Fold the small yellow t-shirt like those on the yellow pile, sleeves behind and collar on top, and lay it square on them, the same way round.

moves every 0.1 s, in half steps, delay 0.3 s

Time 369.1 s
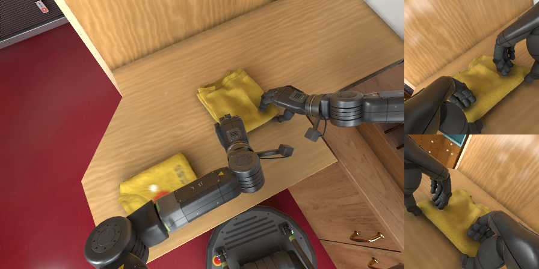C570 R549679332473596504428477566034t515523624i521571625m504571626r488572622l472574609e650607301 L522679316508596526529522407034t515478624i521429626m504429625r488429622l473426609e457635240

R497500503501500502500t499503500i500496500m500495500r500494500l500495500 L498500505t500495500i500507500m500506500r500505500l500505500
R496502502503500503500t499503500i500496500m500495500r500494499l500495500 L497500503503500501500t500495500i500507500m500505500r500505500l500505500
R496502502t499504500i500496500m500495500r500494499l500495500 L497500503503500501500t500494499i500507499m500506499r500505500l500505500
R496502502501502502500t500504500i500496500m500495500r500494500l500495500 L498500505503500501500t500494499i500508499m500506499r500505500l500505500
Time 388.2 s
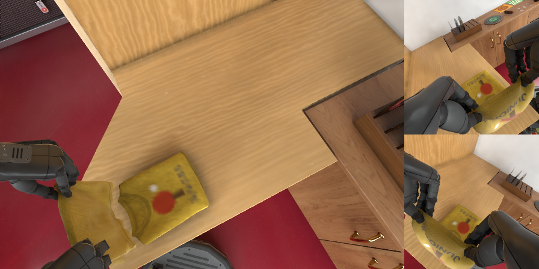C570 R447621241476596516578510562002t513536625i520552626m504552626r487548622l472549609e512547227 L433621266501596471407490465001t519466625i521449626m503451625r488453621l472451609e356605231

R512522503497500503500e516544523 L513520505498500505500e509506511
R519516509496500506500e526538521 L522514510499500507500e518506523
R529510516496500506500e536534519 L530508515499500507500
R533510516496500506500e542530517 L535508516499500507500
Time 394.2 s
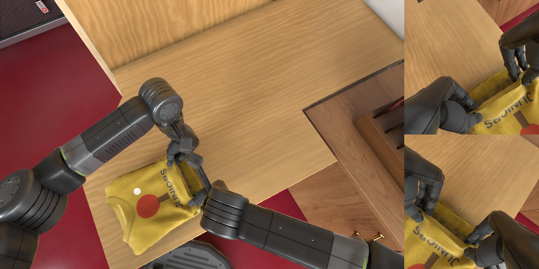C570 R493665266438577486563559550001t513536625i520552626m504552626r487548622l472549609e576599225 L478665292456577454424441472001t518466625i521449626m503451625r488453621l472451609e420616260

hold
R497498497 L497498499
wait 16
R502500499 L499500498
R504504500499500498500t505527488i500488494m500494496r500503500l499504501 L502502499t500473489i499514494m502502498r499496501l499496501
Rt503505497i501505499m500509499r499516501l497515502 L502504499t498493496i500496499m500490500r499483502l498485502
R502502499t502485499i500522500m500518500r500525501l499527501 L502502499t496513499i499480500m500478501r498470502l500473501
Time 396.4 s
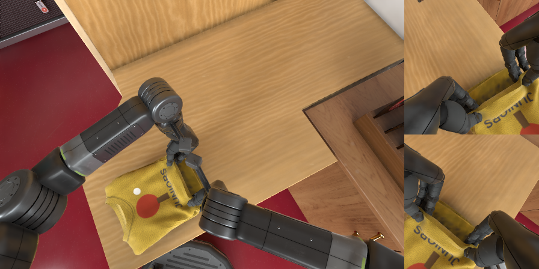C570 R492665266438577487563559550001t513536625i520552626m504552626r487548622l472549609e576599225 L478666292456577454424441472001t518466625i521449626m503451625r488453621l472451609e420616260

R502498499501500497500t502479500i499521500m500522500r500526500l501525499 L500498500501500497500t496520500i497477500m500475501r500479500
R499496498503500497500t501476500i499517499m500517499r501515499 L499496498503500497500t497522500i498481499m501482499r502489499
R499494498505500496500t500489500i500510499m500510499r501508499l502508499 L499496498502500495500t499511500i499487499m501490499r501495499l502493498
R498496496505500496500t500497500r501505499 L499496498502500495500t500502499i499495499r501494499l501495499
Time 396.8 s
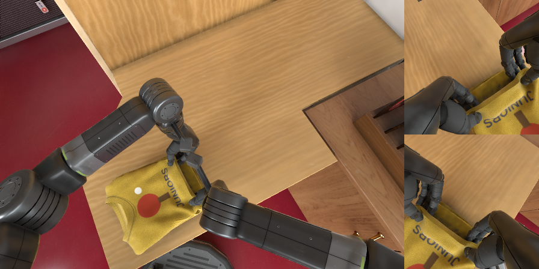C570 R493666267439578486563559550009t514536624i521559626m504561626r486562623l470563611e576599225 L478666292456577454424441472009t517466624i523443626m503441625r486438623l470437611e421617260

R498496496503500497500i500503500m500501500 L499494498502500495500t500499500i500498500m500497500r500495499
R499496498503500497500r500503499 L498494496502500495500
R499496498503500497500r500500499 Lm500500501r500499500
R499494498503500497500r500499500 L499496498502500495500m500501500
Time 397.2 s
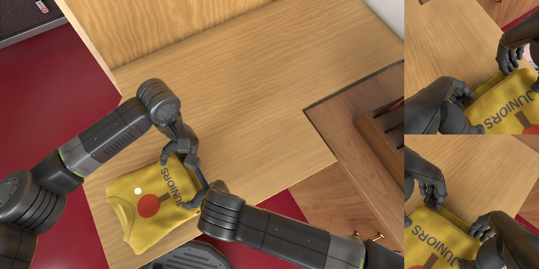C570 R493666267441580488565556552048t515515624i521577625m504578625r487577622l472580610e575599226 L478666292459579455423444471048t515485624i521422625m504423625r487425622l473422609e419617260

R498494496503500497500 L499494498502500495500m500501500
R497494497505500496500e493488505 L497494497502500495500
R497496497505500496500 L497494497500500496500
R499496498503500497500 L498496496502500495500
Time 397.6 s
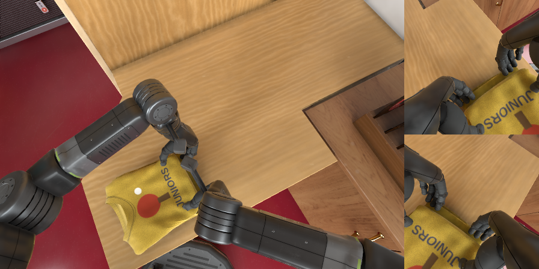C570 R493666266443581489566554552048t515516624i521578625m504578625r488579621l473580610e574598226 L479666292461581456421446471047t515485624i521422625m504422625r488421622l473420609e417618260

R501498497501500497500
R499496498
hold
hold
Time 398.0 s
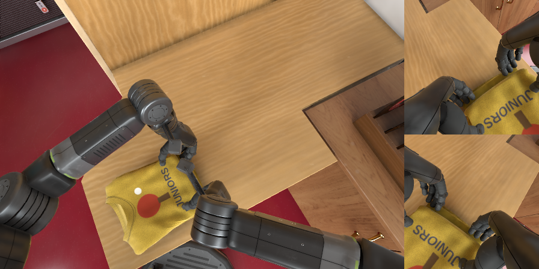C570 R493665266445583491568550554048t515516624i521578625m504578625r488579621l473580610e573596227 L478665292464583457419449470047t515485624i521422625m504422625r488422622l473420609e415618259

hold
R499498498501500497500t500504500i500495500m500496500r500496500l500497500 L499496498501500497500t500499500i500501500m500501500r500504500l500504500
R498500496504498494500t500508499i500497500m500498500l500496500 L499498498502500495500t501492500i500504500m500502500
R498500494506498489500t500502500i500499500r500498500l500500499 L497500497506502489500t500498500i500502500r500502500l500501500
R496502495509496485500t500503500i500499500m500499500r500498500l500498500 L496500495509504485500t500495500i500502500r500502500l500501500
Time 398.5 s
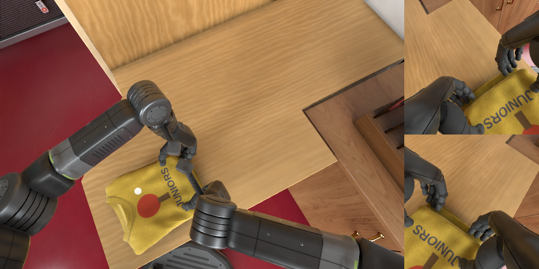C570 R493665267445583492568550554048t515516624i521578625m504578625r488579621l473580610e573596227 L478665292465583457419450470047t515485624i521422625m504422625r488422622l473420609e414618259

R497502497513496484500t501511498i500493499m500496499l500499500 L493500494510504483500t501486497i500508499m500505499r500501500
R497502497512496482500t500501500i500499500m500500501l500498500 L493500494509504481500t500498500i500501500m500501500
R498502496512496482500t500506499i500497500m500498500r500495500l500494500 L495504493509504481500t500492499i500505500m500503500r500503500l500505500
R496502495512496482500t500501500r500494500l500494500 L498504494509504481500t499508502i500497501m500500501r500500499l500501500
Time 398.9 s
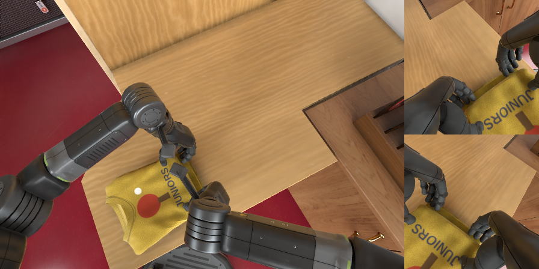C570 R493665266451587494570544556041t515520624i521576625m504576625r488575621l472578609e571595229 L478665292470587461415456469041t515481624i521425625m504424625r488425622l472422609e411620258

R498504494512496482500t500501500i500499500 L497504497509504481500r500499500e464512487
R498504496514498481500m500499500r500497500l500497500 L497504497509502481500t500507501i500497500m500499500r500499500l500498500
R498506496514498481500m500499500 L496506495511502480500
R498506496512498482500t500498500 L496506495511502480500
